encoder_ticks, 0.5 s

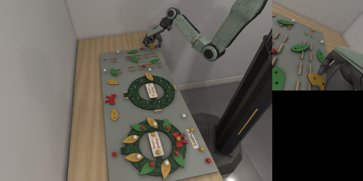R joints 33 9 106 25 -89 -31, 551 -179 923, -3 10 -99, 100 10 -2, 18, tips 22 30 129, 23 81 131, 8 54 78, -14 50 70. Torso joints 722. Base. Camera 310 901 1636, 23 -65 -72, -95 -30 -3
2425,2153,3255,2337,1037,1695,18,22,30,129,23,81,131,8,54,78,-14,50,70,722,0,0,2048

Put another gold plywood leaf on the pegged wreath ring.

2311,2129,3284,2394,980,1571,3,22,32,127,23,76,129,8,53,79,-14,50,69,722,0,0,2048
